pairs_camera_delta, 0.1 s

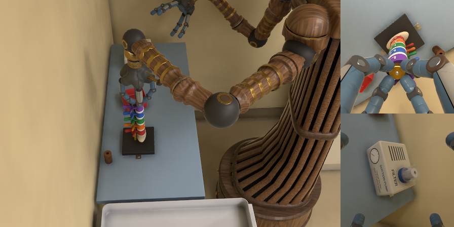R -19 -471 2067, -70 72 0, -65 -63 42, 195, tips 0 -110 179, 109 0 179, 0 109 179, -109 0 179. L -126 -55 1570, 0 70 71, 19 70 -69, 23, tips 0 21 178, 21 0 178, -1 -21 178, -21 0 179. Base. Camera 1328, 0 -71 -71

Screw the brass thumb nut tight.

R: position x=+0 y=+0 z=+0 thumb thumb_x=+0 thumb_y=+0 thumb_z=+0 index index_x=+0 index_y=+0 index_z=+0 middle middle_x=+0 middle_y=+0 middle_z=+0 ring ring_x=+0 ring_y=+0 ring_z=+0 | L: position x=+1 y=-1 z=+1 rotation rx=-0.2 ry=+16.1 rz=+16.1 grip=-15 thumb thumb_x=+0 thumb_y=-6 thumb_z=-3 index index_x=-10 index_y=+2 index_z=-5 middle middle_x=+2 middle_y=+11 middle_z=-5 ring ring_x=+12 ring_y=-2 ring_z=-6 | base forward=+0 left=+0 turn_left=+0.0
